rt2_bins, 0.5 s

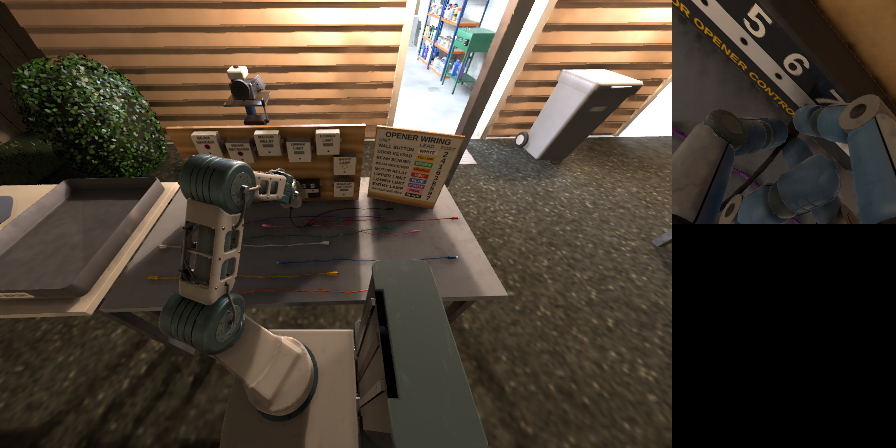R 116 -638 97, 5 -71 -71, -100 -6 0, 2, tips 0 -9 157, 23 0 158, 0 12 156, 24 0 99. Base. Head -90 48. Camera -60 85 726, 0 -67 -74, -100 0 0

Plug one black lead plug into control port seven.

0 128 122 129 131 128 130 255 128 128 128 128 128 128 128 128 128 128 128 128 128 128 128 128 128
